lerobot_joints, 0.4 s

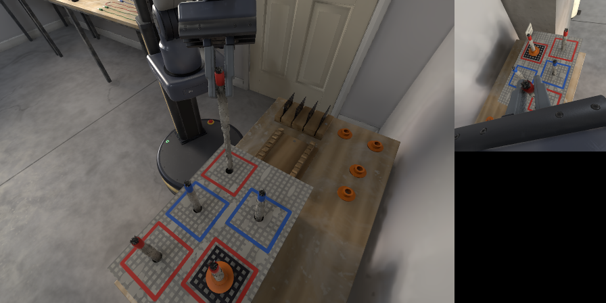R joints 3 18 88 -33 37 -131, 595 -105 405, 61 -37 -70, -53 -85 -1, 14. Torso joints 473. Base. Camera 850 -227 609, -56 27 -79, 50 86 -6
{"j1.pos": 3.3, "j2.pos": 18.1, "j3.pos": 87.9, "j4.pos": -33.5, "j5.pos": 37.1, "j6.pos": -130.7, "grip.pos": 13, "t1.pos": 473.3, "forward.pos": 0.0, "left.pos": 0.0, "turn_left.pos": 0.0}

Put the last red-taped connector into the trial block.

{"j1.pos": 3.3, "j2.pos": 20.7, "j3.pos": 91.5, "j4.pos": -38.5, "j5.pos": 32.1, "j6.pos": -124.5, "grip.pos": 0, "t1.pos": 473.2, "forward.pos": -0.2, "left.pos": 0.0, "turn_left.pos": 0.0}
